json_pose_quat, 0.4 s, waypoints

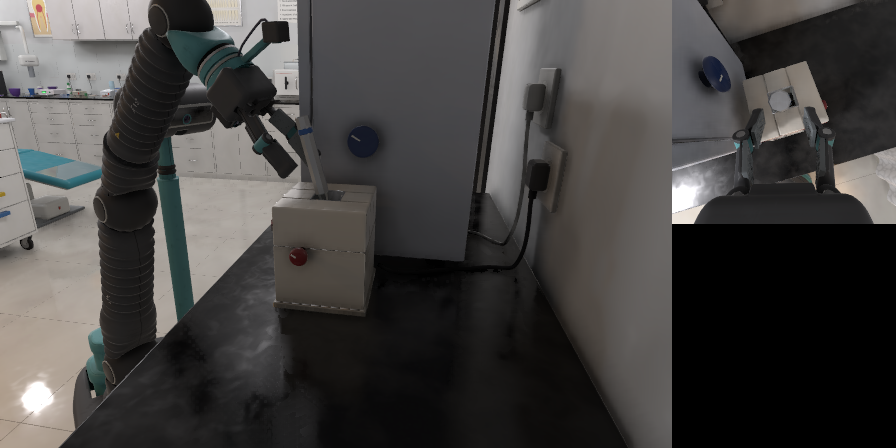R 531 187 1131, 58 38 -72, 50 -86 -5, 51. Camera 1008 -81 1242, -77 53 -35, 57 82 1
{"arm": {"position": [0.531, 0.187, 1.131], "rotation": [0.120, -0.898, -0.231, -0.354], "gripper": 0.051}}

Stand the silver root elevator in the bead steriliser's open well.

{"arm": {"position": [0.470, 0.146, 1.145], "rotation": [0.119, -0.899, -0.231, -0.353], "gripper": 0.058}}
